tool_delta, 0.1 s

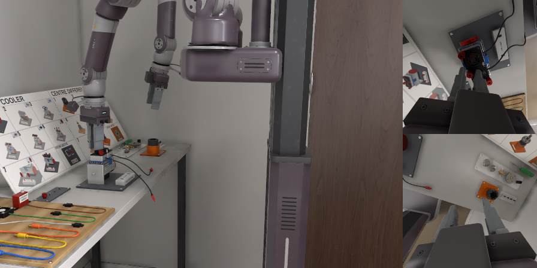R -177 174 1505, -22 96 15, -37 -22 90, 52. L -328 279 1252, 0 100 0, 75 1 -67, 19. Base. Camera 1159, 0 19 98, 100 -1 0

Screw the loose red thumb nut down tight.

R500500500 L501501500500500448500 B500500500
